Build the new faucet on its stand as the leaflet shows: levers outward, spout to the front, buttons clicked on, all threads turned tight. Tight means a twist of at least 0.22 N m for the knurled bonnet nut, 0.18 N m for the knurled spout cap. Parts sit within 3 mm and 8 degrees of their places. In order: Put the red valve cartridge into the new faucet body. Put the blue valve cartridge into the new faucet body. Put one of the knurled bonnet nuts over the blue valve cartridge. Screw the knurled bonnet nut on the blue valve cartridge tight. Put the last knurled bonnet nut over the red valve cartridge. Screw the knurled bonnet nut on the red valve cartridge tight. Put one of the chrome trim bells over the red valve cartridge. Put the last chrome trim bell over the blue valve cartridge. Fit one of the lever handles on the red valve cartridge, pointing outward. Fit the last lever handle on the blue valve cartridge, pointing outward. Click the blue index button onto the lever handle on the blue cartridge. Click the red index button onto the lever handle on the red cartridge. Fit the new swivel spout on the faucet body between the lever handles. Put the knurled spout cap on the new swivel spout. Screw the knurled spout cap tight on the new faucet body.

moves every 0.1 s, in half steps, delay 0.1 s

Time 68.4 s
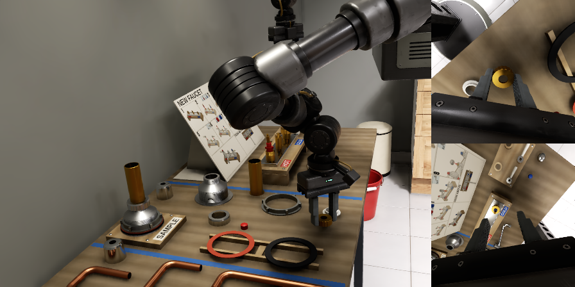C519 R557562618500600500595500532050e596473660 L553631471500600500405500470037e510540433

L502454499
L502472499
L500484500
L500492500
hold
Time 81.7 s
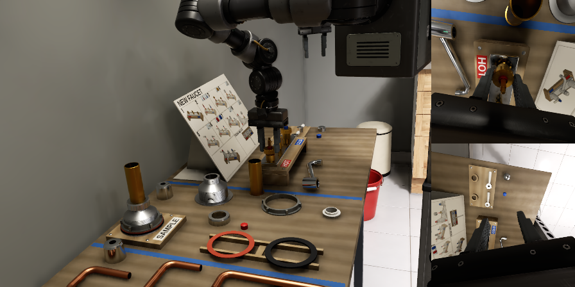C519 R586562642500600500600500499050e637473669 L531616552500600500419500558036e490509527

L500506500500634500500
L502506499500636500500
Re500500500 L502506499501636502500e502504503
L502506499501636502500e498512497
L502506499500636500500
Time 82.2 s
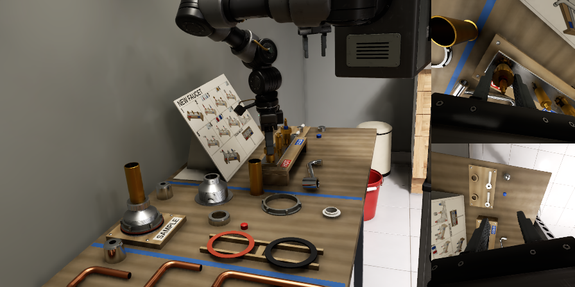C519 R586562642500600500600500499050e637473668 L531616552500600500525500597036e490508528

L502506499500636500500
L502506499500636500500e499506498
L500506497500636500500
L500506497500636500500
Re502500499 L500506497500636500500e502500503
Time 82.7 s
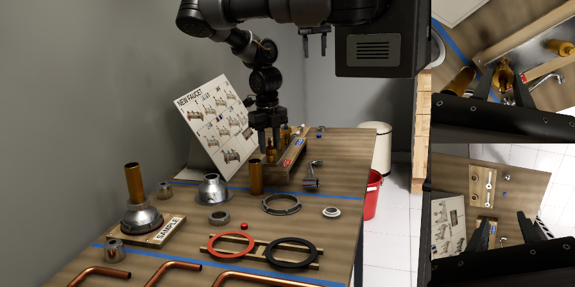C519 R586562642500600500600500499050e637473669 L531616553500600500598500522036e490508528

Re502500499 L500506497500636500500e496514495
L500506497500636500500
L500506497500636500500
Re500500500 L499506498500636500500e502502503
L499506498500638503500e500510500
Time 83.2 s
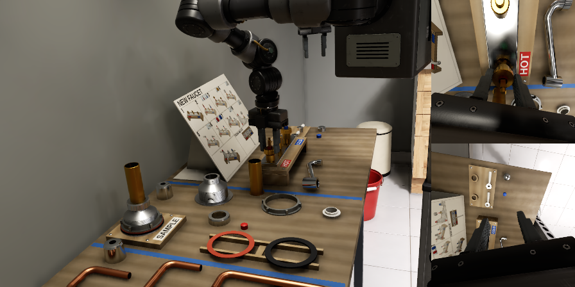C519 R586562642500600500600500499050e637473668 L532616553500600500572500431036e490508528

L499506498501638502500
L499506498500636500500
L499506498500628500510
L499504498500588500509
hold
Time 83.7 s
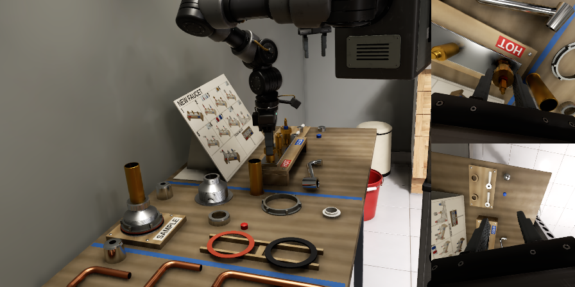C519 R586562642500600500600500499050e637473668 L532616552500600500464500407038e490507528

L500502500500510500500
L500500500500494500500
L500500500500452500500
L500500500500404500500e498512494
L500500500500372500500
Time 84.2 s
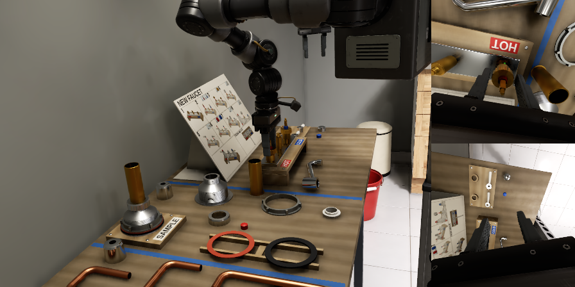C519 R586562642500600500600500499050e637473668 L531617552500600500473500404045e490508528

L500500500500364500500
L500502500500362500500e495520491
L499500498500364500500
L502500499500364500500
L502500499500362500500
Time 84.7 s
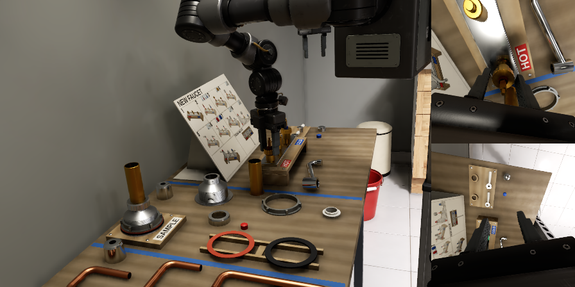C519 R586562642500600500600500499050e637473668 L531617552500600500574500432045e488513525

L500500500500362500500e495516491
L500500500500364500500
L498500501500364500500
L500500500500364500500
L500500500500364500500e497514492
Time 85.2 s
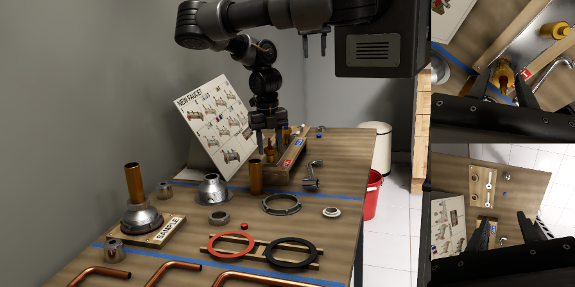C519 R586562642500600500600500499050e637473668 L531617552500600500593500537045e487518523

L502500499500362500500
L502500499500364500500
L502500499500364500500
L500500500500364500500e499518493
L499500498500362500500
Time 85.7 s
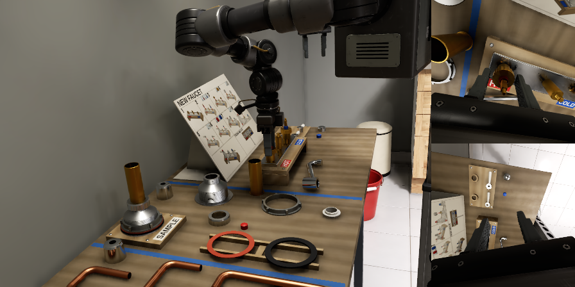C519 R586562642500600500600500499050e637473668 L532616552500600500507500600045e487522521

L500500500500364500500e500494503
L500500500500362500500e498488504
L500500500500364500500
L500500500499364498500e498510494
L500500500499362498500e499500498
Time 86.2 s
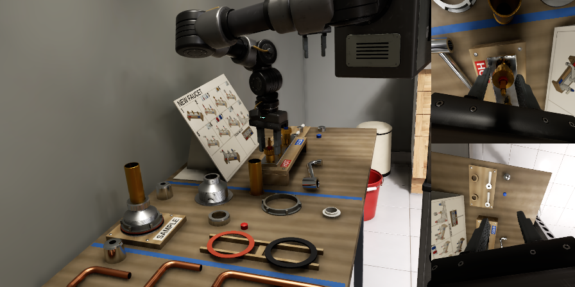C519 R586562642500600500600500499050e637473668 L532617552500600500413500550045e487522520

L499500498500370500460e501490504
L500500500500414500460
L502500499500460500460
L498500501500490500464
hold
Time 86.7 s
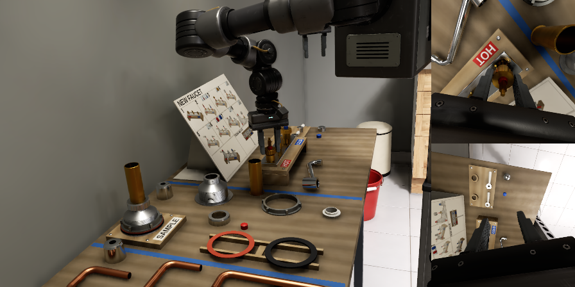C519 R586562642500600500600500499050e637473668 L532617552500600500402500480036e487521521

hold
hold
hold
L498500501500550500500e502490506
L498500501500600500500
L500500500500634500500
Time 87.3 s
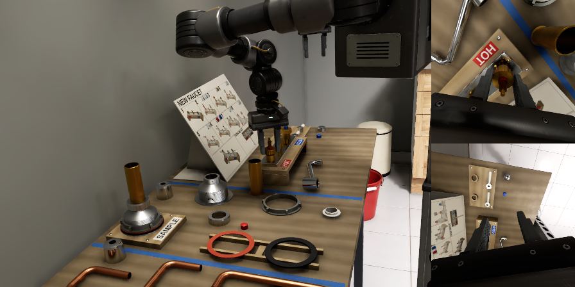C519 R586562642500600500600500499050e637473668 L532617552500600500400500496036e487520521

L500500500500638500500e503480510
L501500502500638500500
L501500502500636500500
L501500502500636500500e503480510
L503500500500636500500
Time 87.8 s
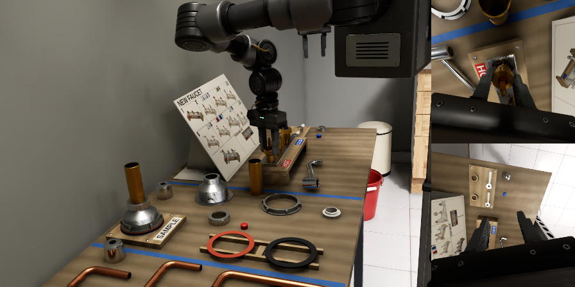C519 R586562642500600500600500499050e637473668 L531617552500600500453500588036e488516524

L502500499500636500500
L502500499500636500500e503478510
L502500499500636500500
L502500499500636500500
L502500499500638500500
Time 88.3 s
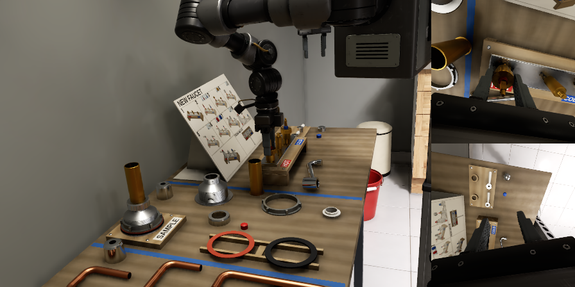C519 R586562642500600500600500499050e637473668 L531617553500600500558500581036e489511527

L500500497500636500500e506480511
L500500497500636500500e504488505
Re501500502 L500500497500636500500e499500498
L500500497500636500500
L500500497500636500500
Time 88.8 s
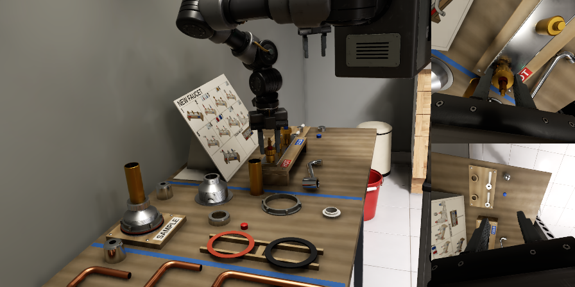C519 R586562642500600500600500499050e637473668 L532617553500600500599500483036e490509528

L499500496500636500500e499498498
Re500500500 L499500496500636500500e496504495
L498500497500636500500
L498500497500636500500
Re500500500 L498500497500636500500e496504495
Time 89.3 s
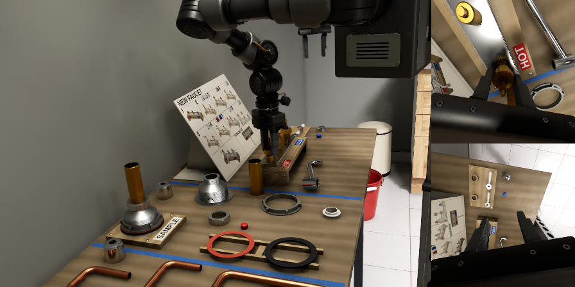C519 R586562642500600500600500499050e637473668 L532617553500600500529500404036e490508528

L499500498501628502510
L497500500501586502509
L497500500500540500500
hold
L500500500500492500500
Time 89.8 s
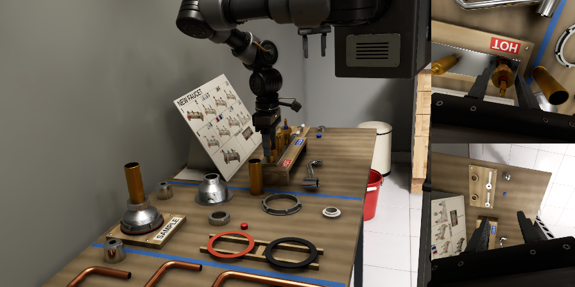C519 R586562642500600500600500499050e637473668 L531617552500600500459500409045e490509528

L500500500500450500500
L500500500500402500500
L500500500500372500500
L499500498500364500500
L502500499500362500500e494520489
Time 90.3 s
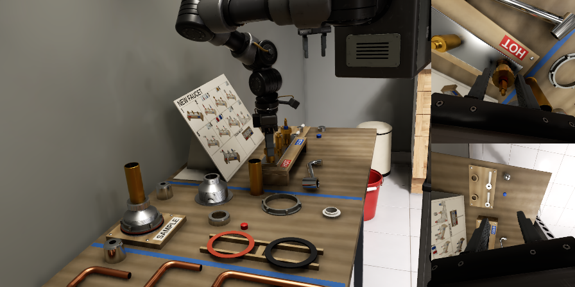C519 R586562642500600500600500499050e637473668 L531617552500600500519500402045e489513526

L500500500500362500500
L500500500500362500500
L500500500500364500500e495514491
L500500500500364500500
L502500499500364500500
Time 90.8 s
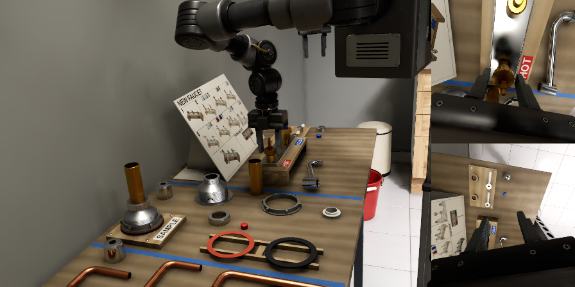C519 R586562642500600500600500499050e637473668 L531617552500600500597500475045e488517523

L502500499500364500500
L500500500500364500500
L500500500500362500500e497512492
L500500500500364500500
L500498500500364500500
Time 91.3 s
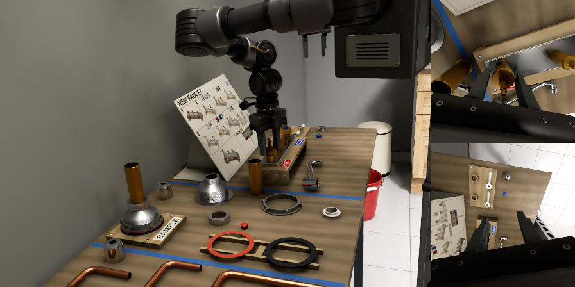C519 R586562642500600500600500499050e637473668 L531617552500600500564499576045e487521521

L500500500500364500500
L500500500500362500500e500494503
L499500498500364500500
L500498500499364498500e501498502
L502500499499362498500
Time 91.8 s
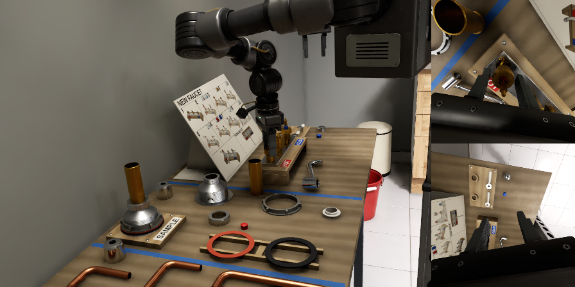C519 R586562642500600500600500499050e637473668 L531617552500600501460499592045e487522520

L500500500500364500500e502492506
L499500498500362500500e502490506
L500500500500364500500
L502500499499372498460e498510494
L500500500500412500460
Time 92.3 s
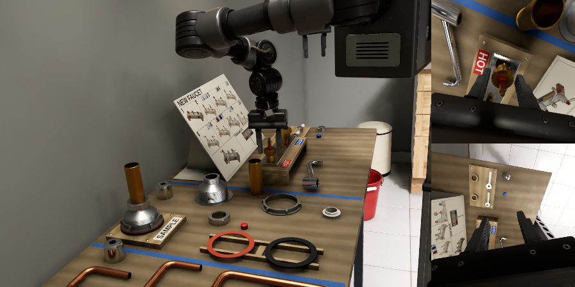C519 R586562642500600500600500499050e637473668 L532617552500600500400500504045e487523520

L499500498500460500460
L500500500500490500490
L500500500500500500490
L500500500500500500490
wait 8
L500500500500550500500
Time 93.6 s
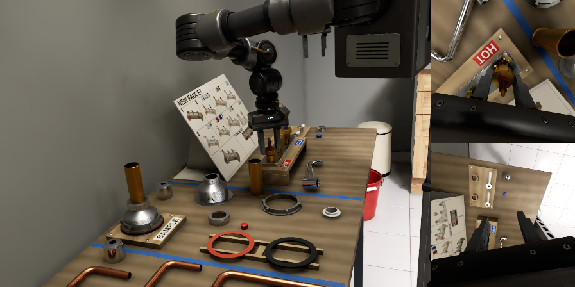C519 R586562642500600500600500499050e637473668 L532617552500600500403500476036e487523520

L501500502500600500500
L501500502500632500500e502484509
L501500502500636500500
L501500502500638500500e504480512
L501500502500638500500
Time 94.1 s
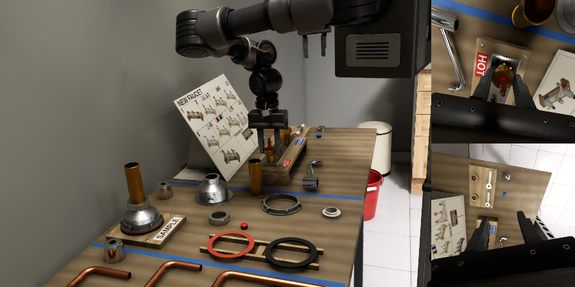C519 R586562642500600500600500499050e637473668 L531617552500600500417500556036e487520522

L501500502500638500500e504480512
L501500502500638500500
L503500500500638500500e504480512
L503500500500638500500
L503500500500638500500e503480510
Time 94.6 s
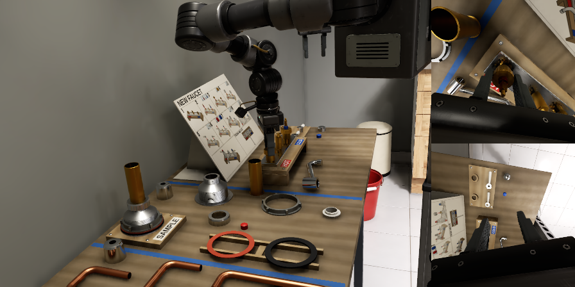C519 R586562642500600500600500499050e637473668 L531617552500600500515500599036e488515524

L502500499500636500500
L502500499500636500500e508480514
L502500499500636500500
L502500499500636500500
L502500499500638500500e507480512
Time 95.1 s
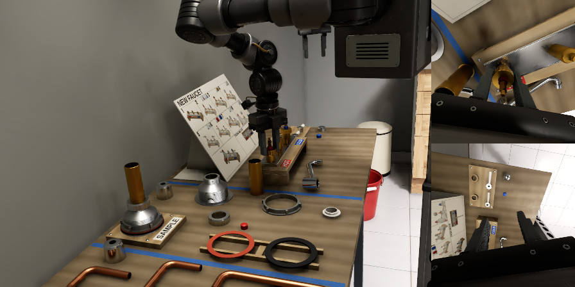C519 R586562642500600500600500499050e637473668 L531617553500600500596500530036e489511527

L502500499500636500500
L502500499500638500500e498496501
L502500499500636500500
L500500500500638500500
L500500500500636500500e499500498
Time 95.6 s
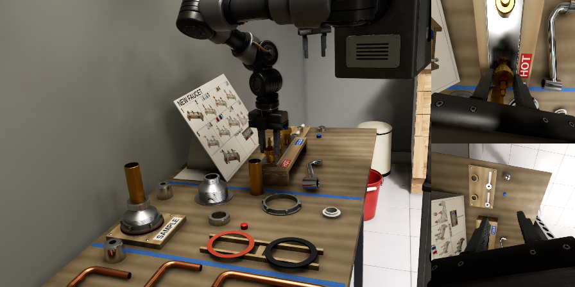C519 R586562642500600500600500499050e637473668 L532617553500600500568500427036e490509528

L500500500500636500500e495508494
L500500500500636500500
L500500500500630500510
L500500500500588500509
L500500500500540500500
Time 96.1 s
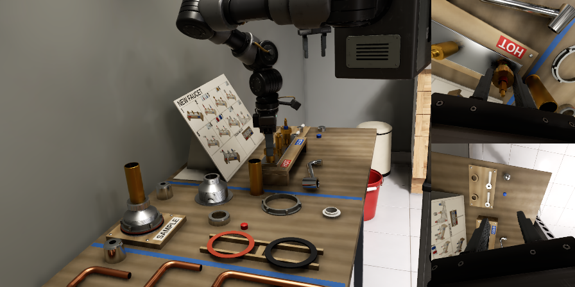C519 R586562642500600500600500499050e637473668 L532617552500600500476500403040e490509528

hold
L499500498500492500500
L499500498500452500500
L500500500500406500500e495510494
L500500500500378500500
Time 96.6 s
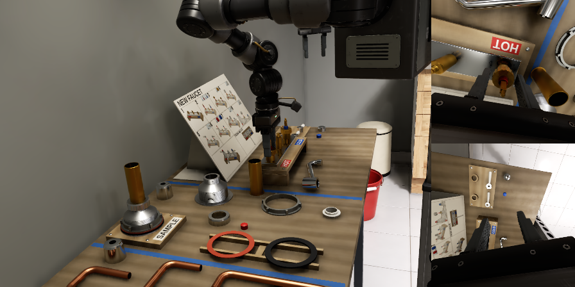C519 R586562642500600500600500499050e637473668 L532617552500600500476500403045e490510528

L500498500500370500500
L500500500500368500500
L500500500500368500500e495516491
L500500500500368500500
L500500500500370500500
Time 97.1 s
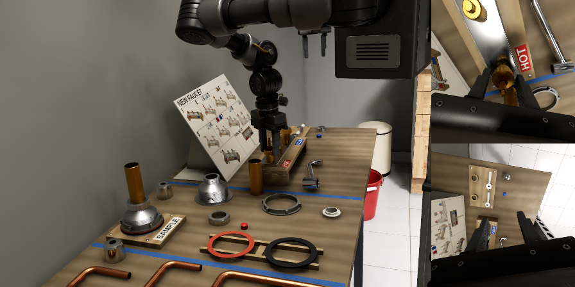C519 R586562642500600500600500499050e637473668 L531617553500600500573500432045e489513525

L502502499500368500500
L500500500500370500500e495514491
L500500500500368500500
L500498500500368500500
L502500499500368500500
